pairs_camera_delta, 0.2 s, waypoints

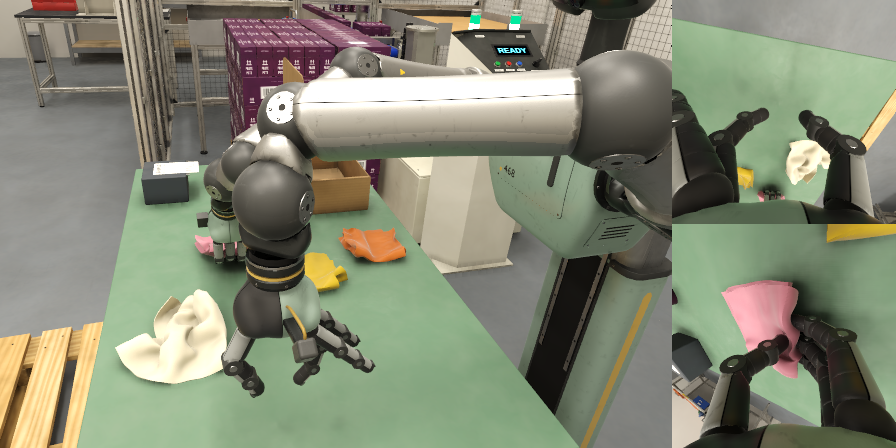R -228 52 1043, -16 55 82, 21 83 -52, 0, tips 0 -3 141, 23 13 146, 0 11 150, -23 13 147. L -67 181 576, -3 88 48, -94 14 -32, 34, tips 0 27 145, 23 -103 129, 0 -25 146, -23 -103 129. Base. Camera 587, 4 -88 -48

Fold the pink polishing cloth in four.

R: position x=+0 y=+0 z=+0 grip=+18 thumb thumb_x=+0 thumb_y=-20 thumb_z=+5 index index_x=+0 index_y=+4 index_z=+0 middle middle_x=+0 middle_y=+8 middle_z=-5 ring ring_x=+0 ring_y=+4 ring_z=-1 | L: position x=+0 y=+0 z=+0 grip=+1 thumb thumb_x=+0 thumb_y=+0 thumb_z=+0 index index_x=+0 index_y=+0 index_z=+0 middle middle_x=+0 middle_y=+0 middle_z=+0 ring ring_x=+0 ring_y=+0 ring_z=+0 | base forward=+0 left=+0 turn_left=+0.0
